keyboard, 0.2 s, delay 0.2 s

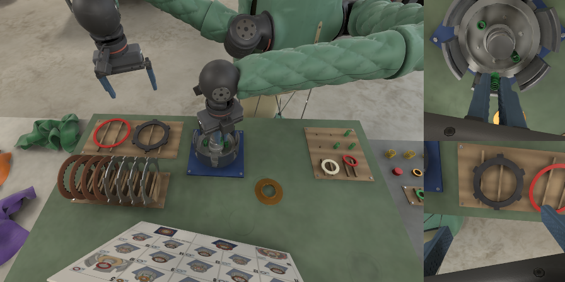R -247 398 468, 0 100 0, -97 0 -24, 110. L 3 498 355, 0 100 0, 90 0 43, 11. Camera 629, -4 82 57, 100 5 0

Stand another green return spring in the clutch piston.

L> f15 x11
